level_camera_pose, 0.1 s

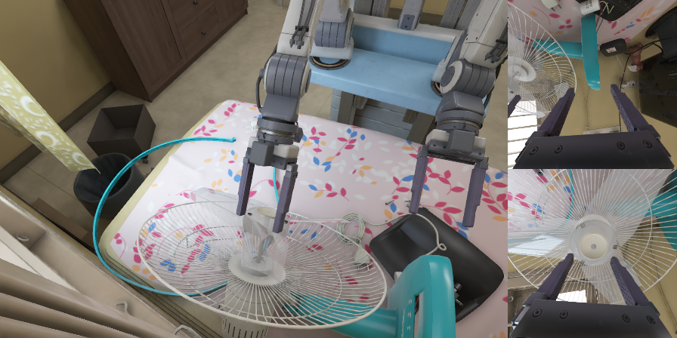R -47 481 248, -27 70 -66, 81 -21 -55, 72. L 258 483 237, -33 41 -85, 93 1 -36, 70. Camera 1434, -9 80 59, 99 12 0
R488620312473570434581479445072 L565621309467541415593501464070

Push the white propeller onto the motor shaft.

R487623309473570434581479445062
